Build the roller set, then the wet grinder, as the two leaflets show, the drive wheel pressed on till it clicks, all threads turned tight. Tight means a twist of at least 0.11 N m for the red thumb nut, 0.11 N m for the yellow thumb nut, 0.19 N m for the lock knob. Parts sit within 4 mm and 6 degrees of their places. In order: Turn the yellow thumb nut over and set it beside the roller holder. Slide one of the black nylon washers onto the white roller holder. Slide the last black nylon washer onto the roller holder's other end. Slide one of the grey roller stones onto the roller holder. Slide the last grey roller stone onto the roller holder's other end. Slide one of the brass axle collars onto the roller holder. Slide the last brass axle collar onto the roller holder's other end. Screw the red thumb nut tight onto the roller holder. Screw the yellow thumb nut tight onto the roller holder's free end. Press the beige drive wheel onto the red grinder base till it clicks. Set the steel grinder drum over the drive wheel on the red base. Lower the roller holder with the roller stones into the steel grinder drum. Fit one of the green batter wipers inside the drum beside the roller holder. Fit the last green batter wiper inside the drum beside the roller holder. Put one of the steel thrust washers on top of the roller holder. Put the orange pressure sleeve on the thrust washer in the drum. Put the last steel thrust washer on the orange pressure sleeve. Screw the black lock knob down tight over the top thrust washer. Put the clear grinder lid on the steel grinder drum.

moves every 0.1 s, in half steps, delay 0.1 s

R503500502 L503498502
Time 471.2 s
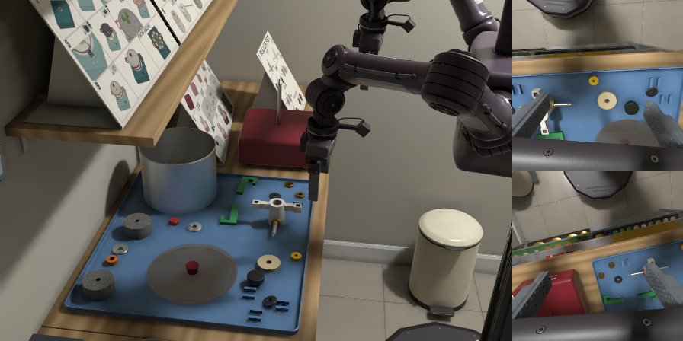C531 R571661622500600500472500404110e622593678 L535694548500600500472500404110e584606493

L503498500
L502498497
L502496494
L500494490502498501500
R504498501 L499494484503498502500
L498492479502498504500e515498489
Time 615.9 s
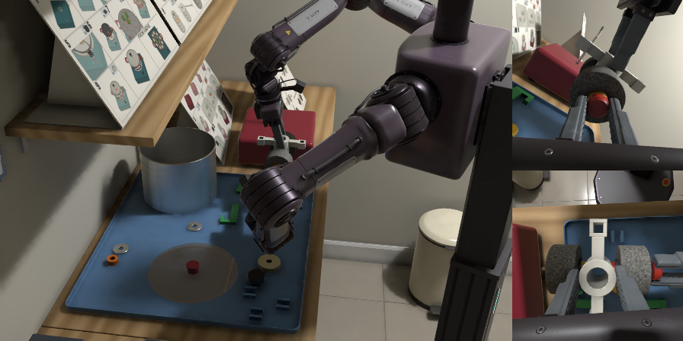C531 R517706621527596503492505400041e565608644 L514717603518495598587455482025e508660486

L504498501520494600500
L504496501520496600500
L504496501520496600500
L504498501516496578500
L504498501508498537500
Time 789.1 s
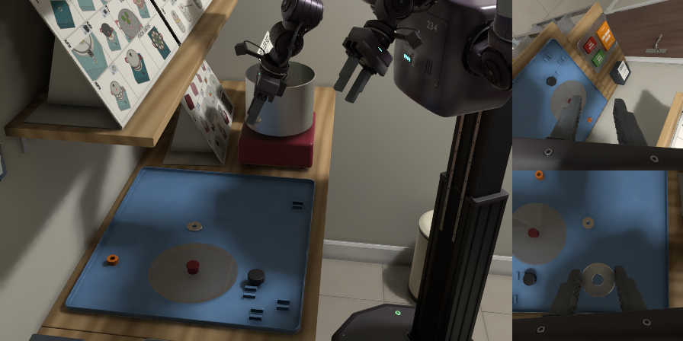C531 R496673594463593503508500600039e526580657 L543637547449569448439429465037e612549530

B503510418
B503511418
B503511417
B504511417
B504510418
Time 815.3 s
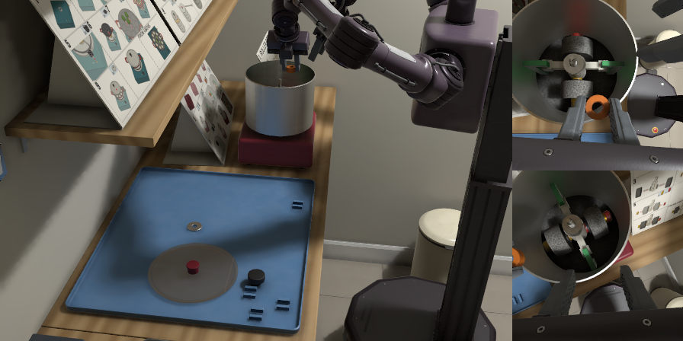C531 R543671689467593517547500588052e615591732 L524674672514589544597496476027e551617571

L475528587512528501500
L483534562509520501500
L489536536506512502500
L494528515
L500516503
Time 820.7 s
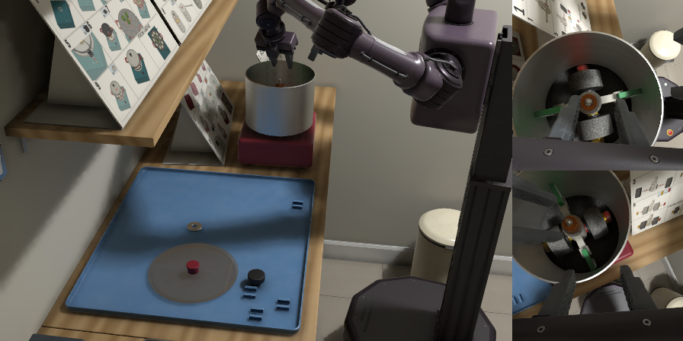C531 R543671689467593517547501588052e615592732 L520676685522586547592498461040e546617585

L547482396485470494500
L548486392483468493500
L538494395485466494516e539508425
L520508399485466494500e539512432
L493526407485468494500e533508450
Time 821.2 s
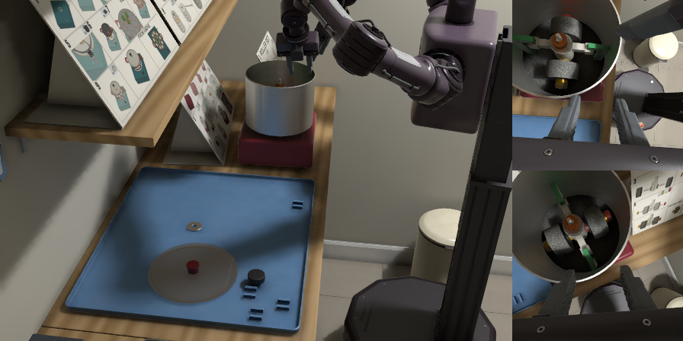C531 R543671688467593517547500588052e615592732 L531671660514590541599490487040e556618561

L465546418486468495500e520512468
L443560428486466495500e506518482
L432568437487464498500
L429570442487464498500
L427570441488466499500
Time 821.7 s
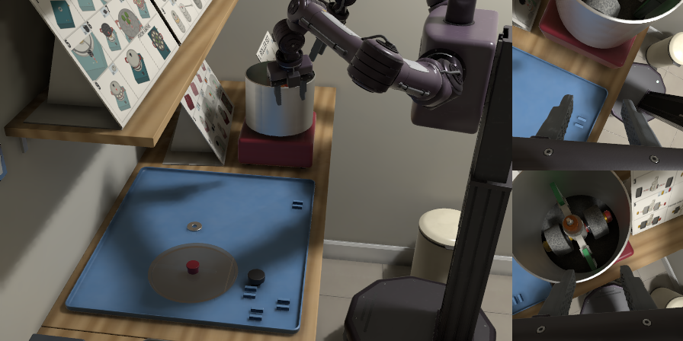C531 R543671689467593517547500588052e615592732 L521684635506594532596486524056e561623552

L427570441490466500500
L427570441490464500500
L427570441489464502500
L426570442490464503500
L427568443492464504500
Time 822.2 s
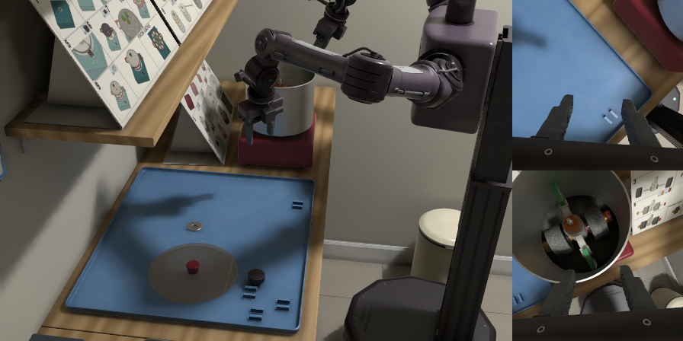C531 R543671688467593517547500588052e615592732 L500704618498597523582488556056e557630552

L427566443492464504500
L426566442494464505500e472538519
L426568442494464505500e471544521
L426570442497464505500e470546525
L425568444495464507500e468542534
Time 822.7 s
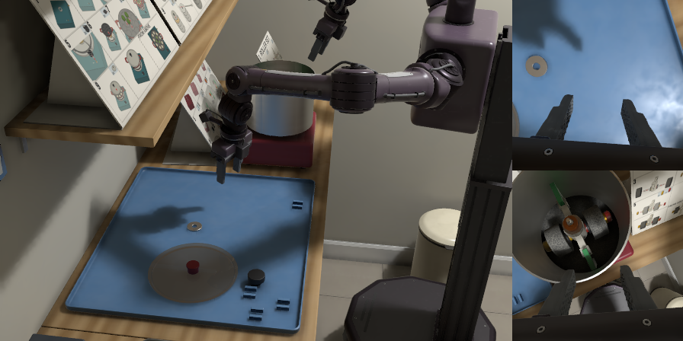C531 R543671689467593517547500588052e615592732 L480724601489598514558495581056e551638556

L429564447495466507500
L438554453497470508500
L453540466498476506500
L471526479499484504500
L484512491499492504500
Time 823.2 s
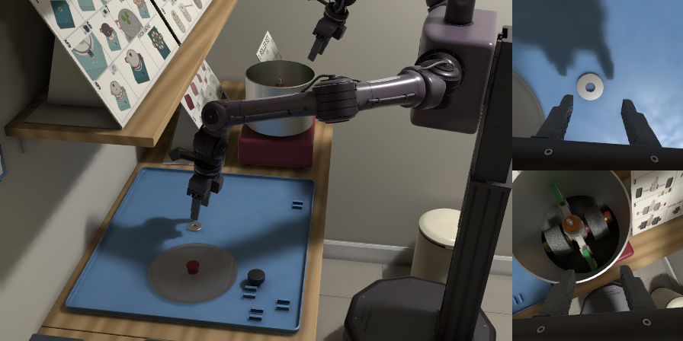C531 R543671689467593517547500588052e615592732 L462741586482598506532500595056e544648565

hold
hold
hold
hold
hold
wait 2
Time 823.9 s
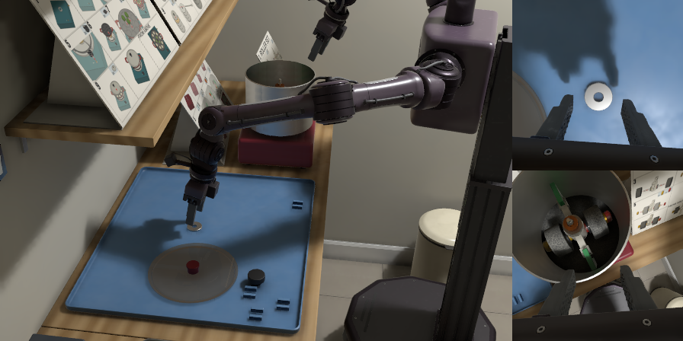C531 R543671689467593517547500588052e615592732 L459743585480598505528500596056e543649566

L503496502
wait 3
L503504502
L503510502
L500520503
L500528503
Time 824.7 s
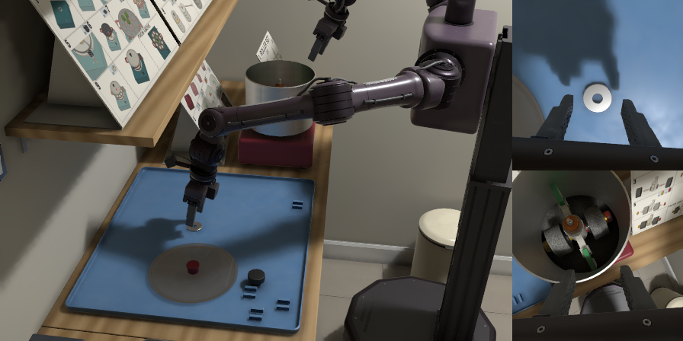C531 R543671689467593517547500588052e615592732 L459744585480598505528500596056e543650567

L500528503
L500522503
L502512501
L504504501500500500460
L504500501500500500460
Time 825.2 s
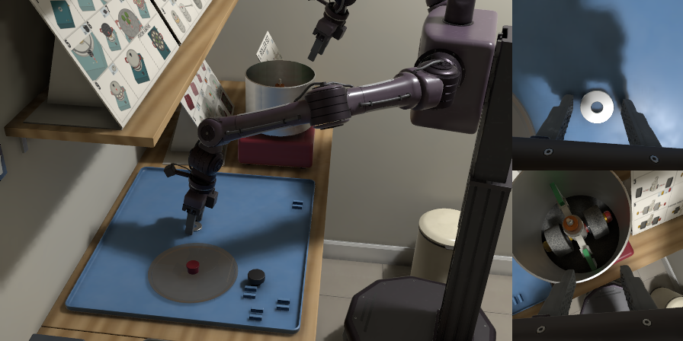C531 R543671689467593517547500588052e615592732 L458751586480598505528500596056e541654569

L504498501502500501460
hold
L502498501500500500460
L502498501500500500490
L504498501500500500490
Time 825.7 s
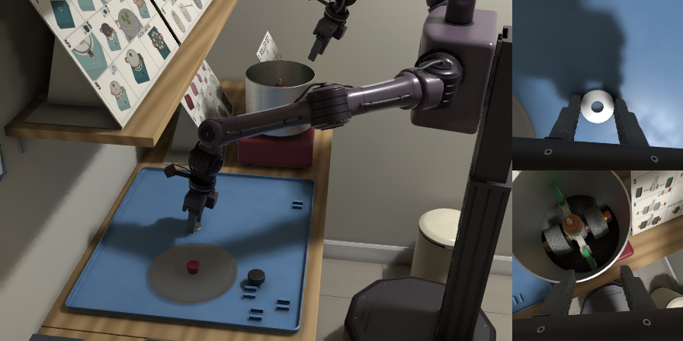C531 R543671688467593517547500588052e615592732 L458751586480598506528500596039e542654569

L504498501500500500490
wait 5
R507502510498500499500 L504486501
R514506522496500495500 L508472503500502500500
R523514541495500489500 L517446514500508500500
R531520556493500485500 L533426526500516500500
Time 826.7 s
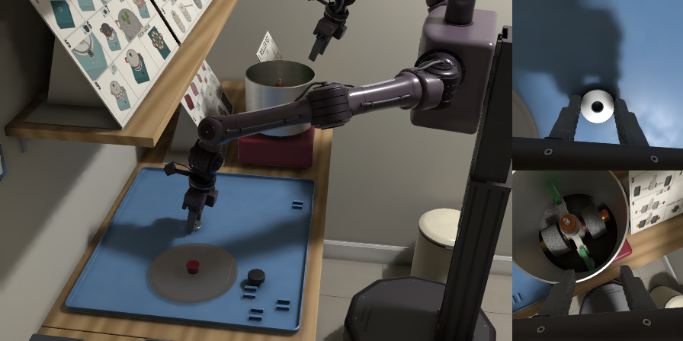C531 R544672690469594516547501588052e616592735 L459749586480598506529500596039e542653568

R539524569488500482500 L549418538500524500500
R542528576488500479500e525524557 L564422545500532500500
R542530579488500479500 L572428554500538500500
R542528576488500479500 L575432556500540497500
R537524568490500480500 L575434556500540497500
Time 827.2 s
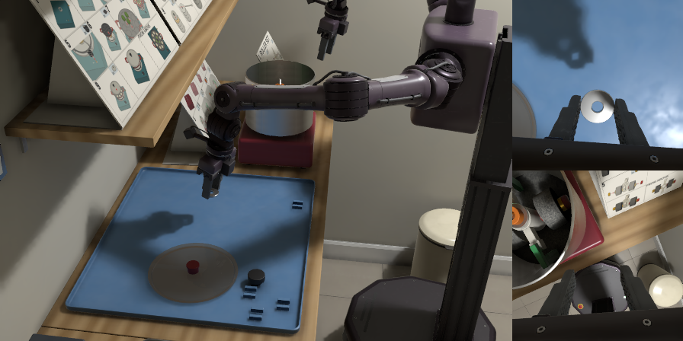C531 R552678707484598508547501588052e623599751 L470730595481598510549500587039e550642556

R531520559493500483500 L574432558501542498500e516472487
R523516543496500488500 L575432556501542498500
R516508526497500493500 L578432556500540500500
R511502513 L578434556500540500500
L577432557500542497500e505464511
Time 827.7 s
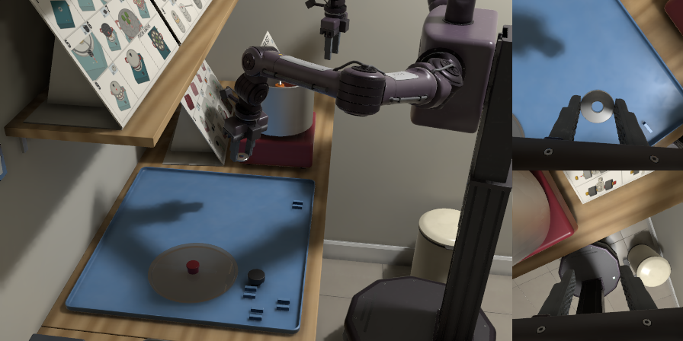C531 R560684723500600500547500588052e627604758 L492710612487598517581500559039e556636551

R503500500 L578432560500542497500e506452516
L578432560501540498500e509446519
L577432557501540498500e511440523
L578432556498542499500e510442527
L578432556498540499500e509448529
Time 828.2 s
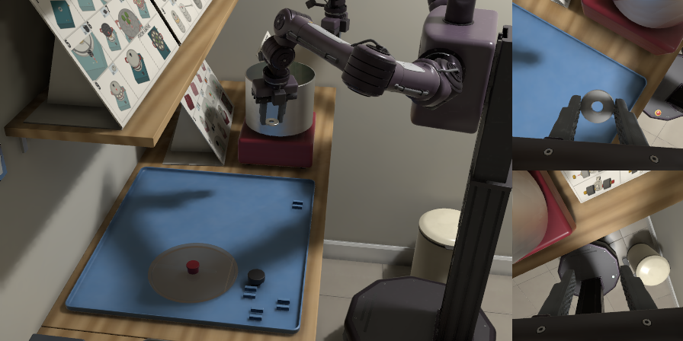C531 R560684724500600500547500588052e627604758 L512692628495598520597500524039e559624553

L576432559501540498500e516442533
L570436564501542498500e511442543
L559444569501542498500e502450553
L535460582501540498500
L511478591501540498500
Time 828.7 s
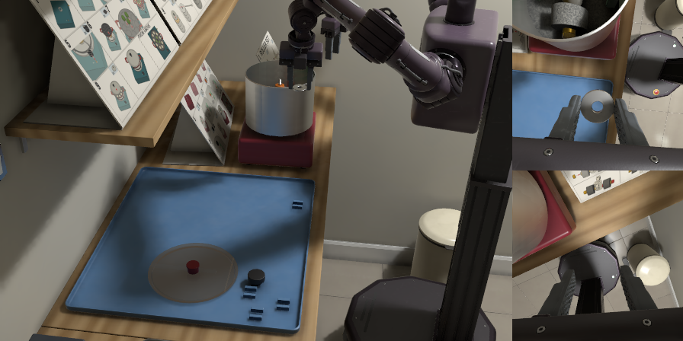C531 R560684724500600500547500588052e627604758 L531674645503598520599500485039e563609563

L488498600501540498500
L473512601500540500500
L464516599502540501500
L462518598502540501500
L467524587502536501500
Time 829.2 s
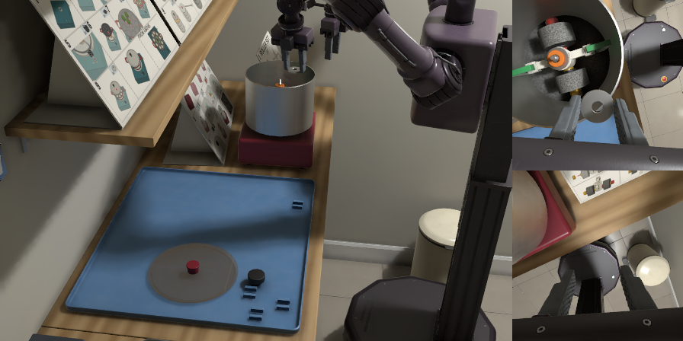C531 R560685724500600500547500588052e627604758 L528674669511598517587498451039e556603592

L471532572502530501500
L477536550502520501500
L486536530502512501500
L493526510502506501500
L500514497
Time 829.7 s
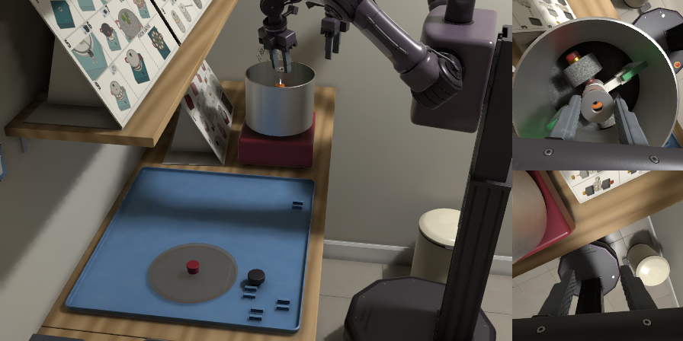C531 R560684724500600500547500588052e627604758 L519683690516598514570499429039e553606615

L502504494
hold
hold
hold
hold
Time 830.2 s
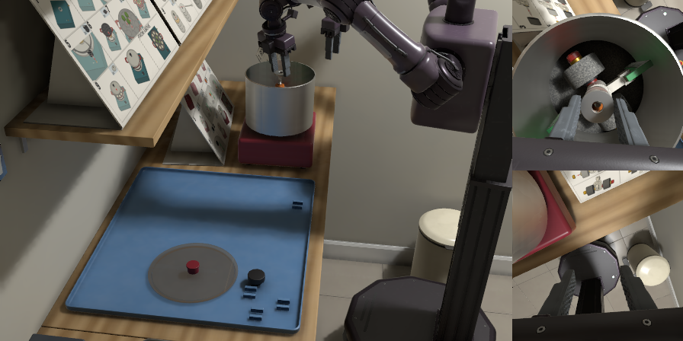C531 R561684724500600500547500588052e627604758 L519685690516598514569499428039e553607615

hold
R501498496 L502500494
R499498494
L502500494
hold
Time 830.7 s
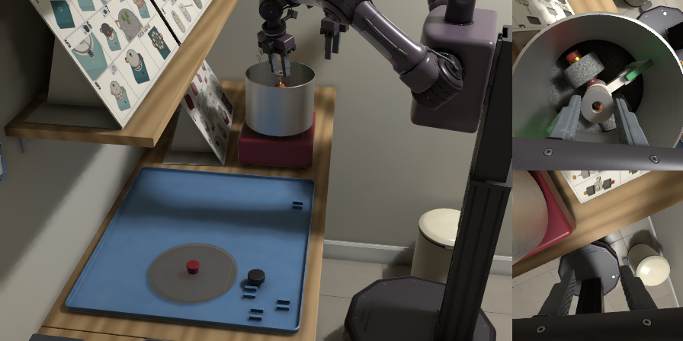C531 R560684724500600500547500588052e627604758 L518685690516598514569499428039e553607615

hold
L502500497
L501502496
L501506496
L501510496502500501500
L501510496
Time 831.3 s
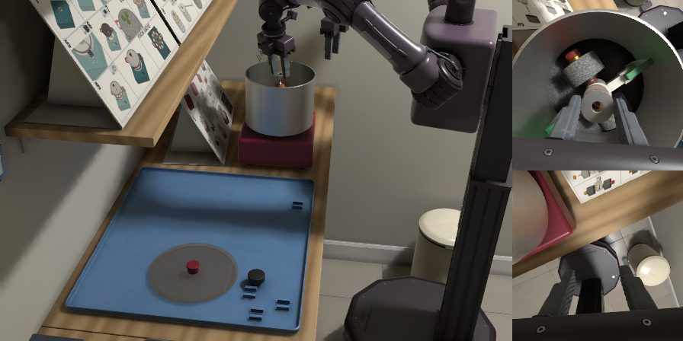C531 R560684724500600500547500588052e627604758 L518686690516598514569499428039e552608614

L501510496
L501514498
L503516500
L504516498
L502514497
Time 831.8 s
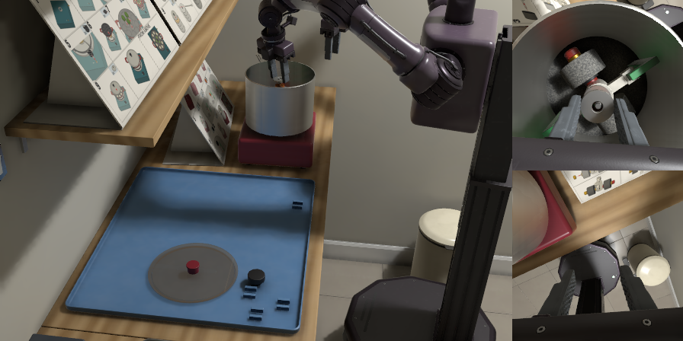C531 R560684724500600500547500588052e627604758 L518690690515598514569500428039e551610614

L502510497
L502508497
L502506497
hold
L501502498
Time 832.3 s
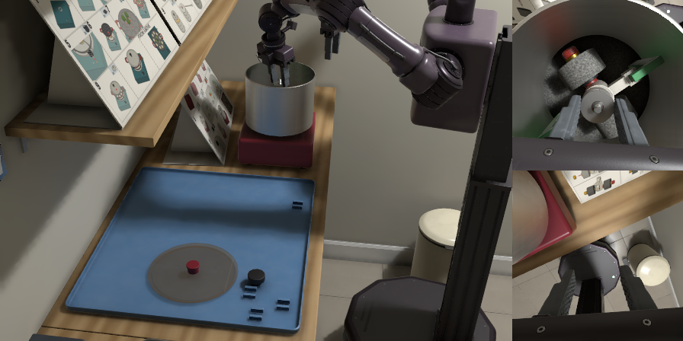C531 R560684724500600500547500588052e627604758 L518694689515598515569500428039e549611613

hold
hold
hold
L502502497500500500513
hold
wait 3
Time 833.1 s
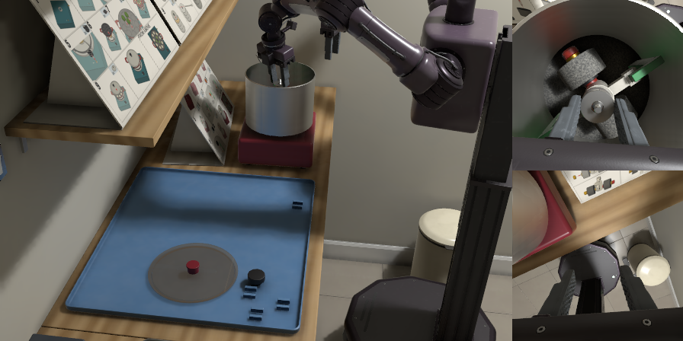C531 R560684724500600500547500588052e627604758 L518694689515598514569500428046e549611613

hold
hold
hold
L501496498
L501490498
L502480497
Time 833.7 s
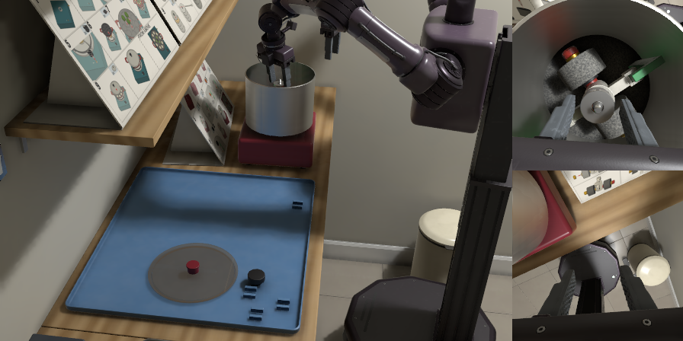C531 R560684724500600500547500588052e627604758 L518694689515598514569500428052e549611613

L502462497
L502446497
L504440498
L504442498
L501456498
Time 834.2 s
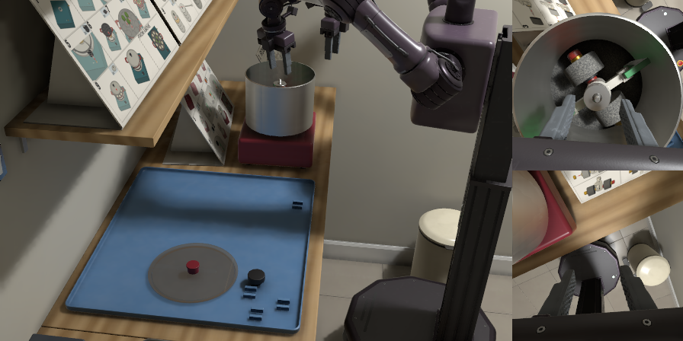C531 R560684724500600500547500588052e627604758 L518681689515598515569500428052e553606614

L501474498
L502490497
hold
hold
L502498497
hold
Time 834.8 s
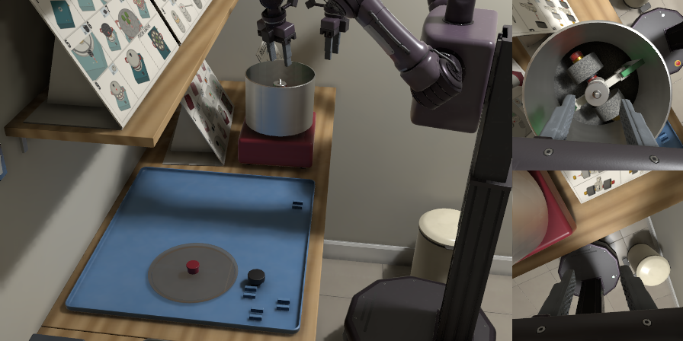C531 R560684724500600500547500588052e627604758 L518676689515598514569500428052e556603615

B499506500
B497516500
B494527499
B492538500
B490547500
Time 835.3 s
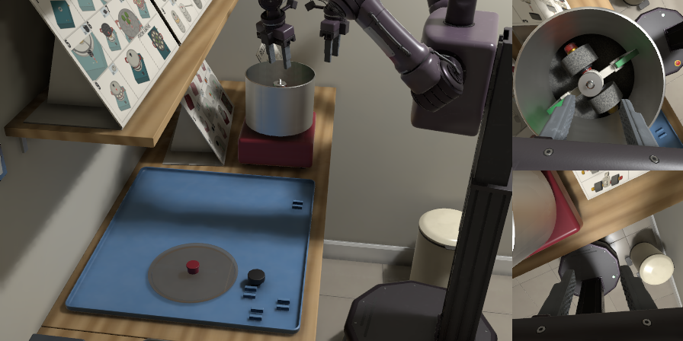C531 R559685717500600500547501588052e626604751 L517676682515598514569499428052e555603609

B488554500
B487558500
B487561499
B487562499
B487561500
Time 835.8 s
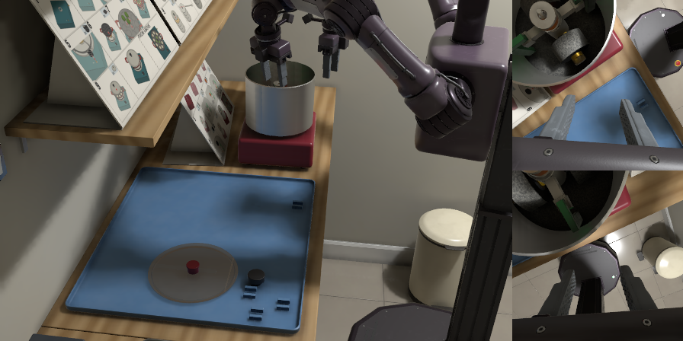C531 R555684684500600500547500588052e622604721 L513676649515598514569500428052e551603578

B487558500
B489553500
B490546500
B492537500
B494527499
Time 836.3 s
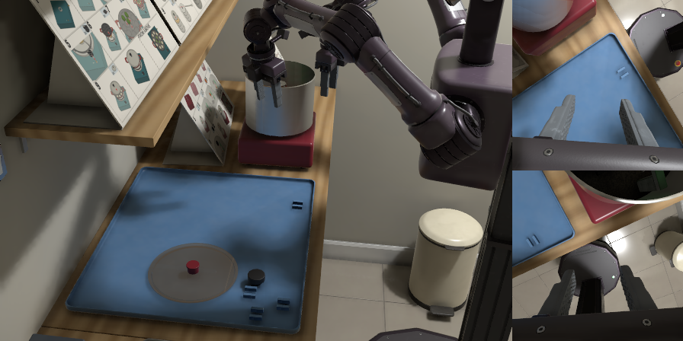C531 R550684653500600501547500588052e618604690 L508676618515598515569500428052e547603547

B497516499
B499506500
hold
hold
hold
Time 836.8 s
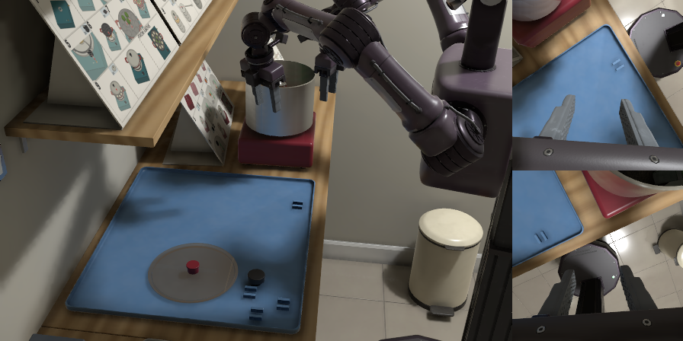C531 R550684648500600500548500588052e617604682 L508676614515598514569500428052e546603540

R503498492500500500500
hold
hold
hold
hold
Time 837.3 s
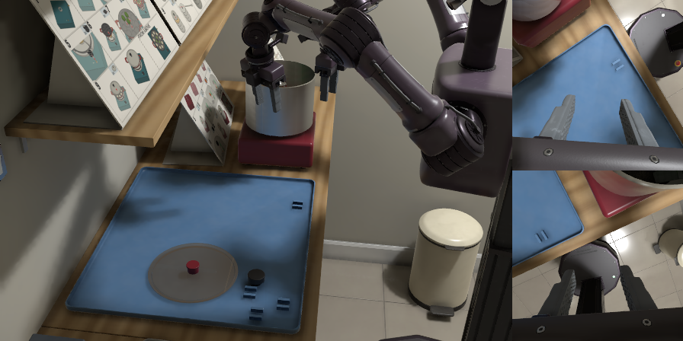C531 R550684647500600500547500588052e617604682 L508676613515598514569500428052e546603539

L500498486500498500500
L499498467497494500500
L497498439496488502500
L494500412494482501507
L491504393493478503500
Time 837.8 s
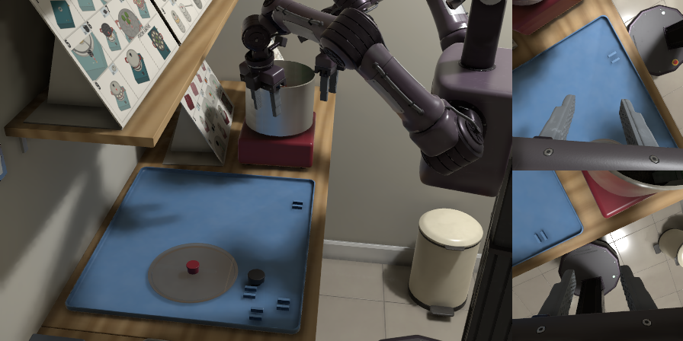C531 R550685648500600500548500588052e617604682 L507676604514598513574499433052e545602533

L489514381490476503500
L488536379490476503500
L490562380492474501500
L490588380493474503500
L487606380492476504500e481560413
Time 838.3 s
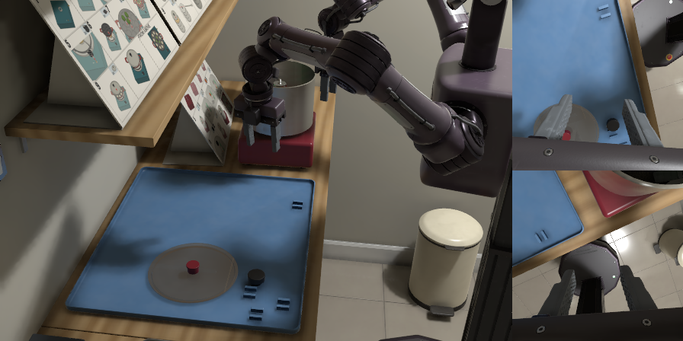C531 R550684647500600500548500588052e617604682 L504687572509599509588496452059e545604509

L488614379492476504500e484570420
L490616383492474504500e488580420
L492614391492474504500e491588427
L492612401494476505500e495592438
L495602425494478505500e497576459
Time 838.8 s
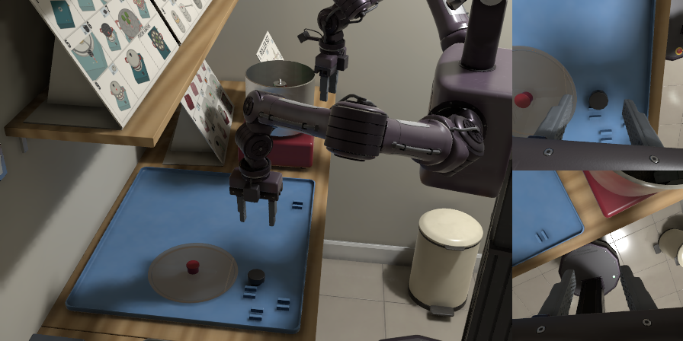C531 R550684647500600500548500588052e617604682 L501719540504600504597497475059e543624484

L498588452494480505500e495558479
L499560477495486504500e492538494
L502534494498492503500e492524501
L500514503499496502500
L503502502499498502500
